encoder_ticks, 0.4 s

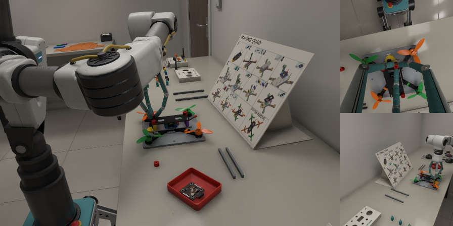R joints 102 38 -81 111 -85 99 -155, 469 -69 61, 1 0 -100, 66 76 0, 10, tips 0 -12 199, 9 6 199, -9 5 199. Torso joints 213. Base. Camera 468 -860 428, 7 90 -42, 99 -11 -8
3211,2477,1131,3310,1076,3177,280,10,0,-12,199,9,6,199,-9,5,199,213,0,0,2048

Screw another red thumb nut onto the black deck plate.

3208,2478,1129,3312,1072,3174,281,0,0,-5,197,1,-1,196,0,-2,195,213,0,0,2048
